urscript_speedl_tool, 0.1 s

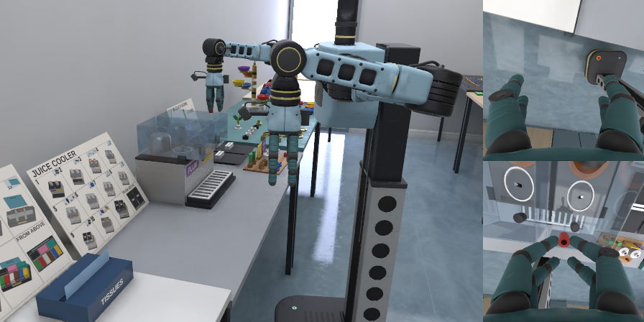R -94 343 1609, 2 100 1, 11 -1 99, 14, tips 19 -14 132, 19 16 131, -19 14 131, -19 -14 131. L 88 300 822, 0 100 0, 8 0 100, 112, tips 19 66 131, 19 -66 131, -19 -66 131, -19 66 131. Base. Camera 677, 1 33 94, 100 -2 0

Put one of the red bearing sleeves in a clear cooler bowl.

speedl(in_tool([0.154, -0.211, 0.059, 0.01, -0.01, 0.34]), a=5) # right
rq_move(231) # right
set_thumb([0.000, 0.000, 0.000]) # right
set_index([0.000, 0.000, 0.000]) # right
set_middle([0.000, 0.000, 0.000]) # right
set_ring([0.000, 0.000, 0.000]) # right
speedl(in_tool([-0.004, -0.003, 0.001, 0.00, 0.00, 0.00]), a=5) # left
rq_move(0) # left
set_thumb([0.000, 0.000, 0.000]) # left
set_index([0.000, 0.000, 0.000]) # left
set_middle([0.000, 0.000, 0.000]) # left
set_ring([0.000, 0.000, 0.000]) # left
set_base([0.000, 0.000, 0.00])
